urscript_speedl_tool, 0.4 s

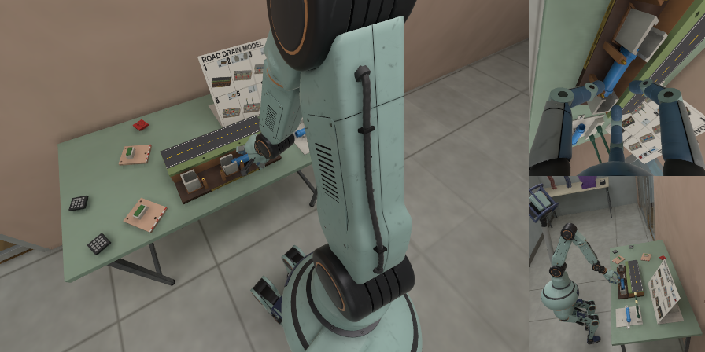R -45 599 492, -28 81 51, -42 -58 70, 42, tips 0 -29 147, 25 14 147, -25 14 147. Base. Camera 704, 0 84 55, 100 0 0

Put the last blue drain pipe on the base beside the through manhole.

speedl(in_tool([-0.219, 0.027, -0.008, 0.33, -0.38, -0.09]), a=5)
rq_move(162)
set_thumb([0.000, -0.011, 0.000])
set_index([0.011, 0.008, 0.000])
set_middle([-0.009, 0.007, 0.000])
set_base([0.000, 0.000, 0.000])
